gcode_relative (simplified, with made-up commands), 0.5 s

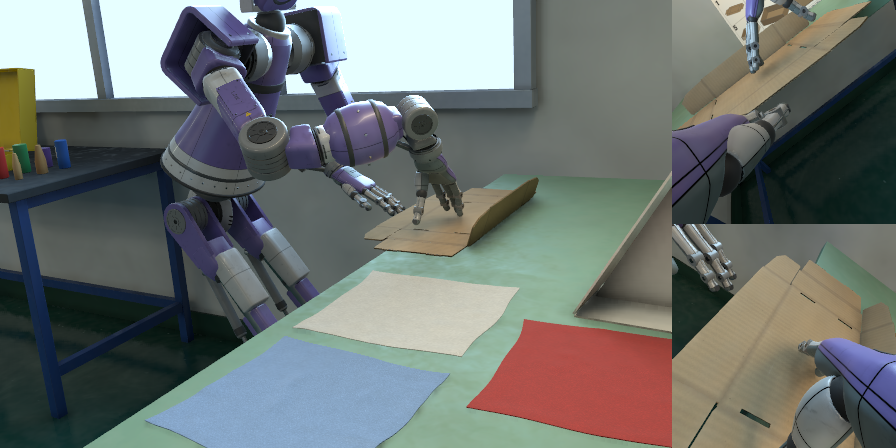R 526 -118 829, -2 -23 -97, 9 97 -23, 96, tips 15 -6 124, 25 140 101, 4 151 104, -12 129 110. L 282 34 760, 13 -1 -99, -99 9 -13, 29, tips 59 -103 74, 27 -142 98, 4 -152 103, -17 -143 99. Base. Camera 1123 -1445 1228, -51 82 -27, 86 51 -8

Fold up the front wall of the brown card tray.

T1 G91 G1 X0.1 Y-0.2 Z-11.9
T2 M100 (thumb) -1.1 -0.7 0.0
